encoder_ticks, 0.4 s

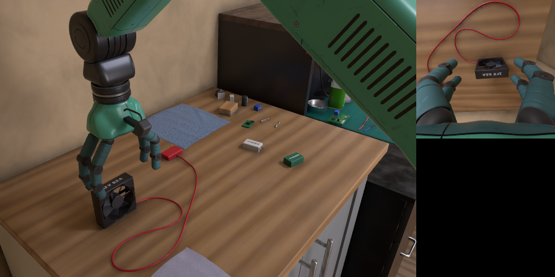R joints 2 48 79 -1 54 -88, 636 -26 109, -1 -1 -100, 6 100 -1, 102, tips 18 -59 147, 18 59 147, -18 59 147, -18 -58 147. Torso joints 887. Camera 167 296 499, 56 -66 -50, -76 -65 1
2074,2595,2943,2038,2657,1046,102,18,-59,147,18,59,147,-18,59,147,-18,-58,147,887

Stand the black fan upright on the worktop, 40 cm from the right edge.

2061,2600,2933,2041,2657,1021,102,18,-59,147,18,59,147,-18,59,147,-18,-59,146,887
